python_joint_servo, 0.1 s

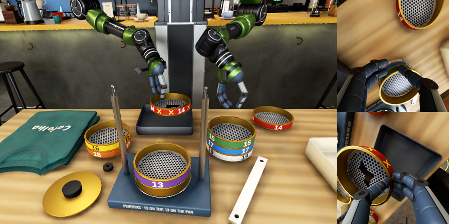R joints -64 -43 118 -51 -30 -118, 228 -58 117, 25 18 -95, -76 -57 -31, 0, tips 0 -9 144, 12 6 146, -12 5 146. L joints -35 -31 116 -53 -86 -86, 292 217 120, 12 18 -98, 56 80 22, 20, tips 0 19 145, 12 -18 146, -12 -18 147. Torso joints 791. Base. Camera 1022 82 485, -87 -12 -48, -12 99 -3
right.servo_j([-1.119, -0.756, 2.062, -0.884, -0.525, -2.066])
right.gripper.move(0.000)
right.move_thumb(0.000, -0.009, 0.144)
right.move_index(0.012, 0.006, 0.146)
right.move_middle(-0.012, 0.005, 0.146)
left.servo_j([-0.607, -0.543, 2.020, -0.919, -1.509, -1.503])
left.gripper.move(0.020)
left.move_thumb(0.000, 0.019, 0.145)
left.move_index(0.012, -0.018, 0.146)
left.move_middle(-0.012, -0.018, 0.147)
torso.move(0.791)
base.move(0.000, 0.000, 0.000)

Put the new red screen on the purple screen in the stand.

right.servo_j([-1.246, -0.804, 1.993, -1.063, -0.456, -1.865])
right.move_thumb(0.000, 0.023, 0.122)
right.move_index(0.012, -0.019, 0.132)
right.move_middle(-0.012, -0.020, 0.131)
left.servo_j([-0.371, -0.564, 1.980, -0.882, -1.628, -1.335])
left.gripper.move(0.021)
left.move_index(0.012, -0.018, 0.147)
